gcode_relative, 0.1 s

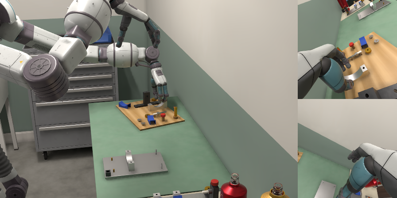R 700 -123 524, 0 0 -100, 100 0 0, 119, tips 21 -14 152, 30 130 154, 6 130 155. L 815 416 73, 0 1 -100, -44 90 1, 39, tips 22 -29 153, 34 -88 155, 9 -88 154. Camera 699 -1644 892, 3 93 -37, 100 -3 -2

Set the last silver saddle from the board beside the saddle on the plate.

T1 G91 G1 X0.0 Y-0.1 Z0.0
T2 G91 G1 X0.4 Y0.2 Z-9.5 A-0.5 B-0.6 C0.0 S38.9
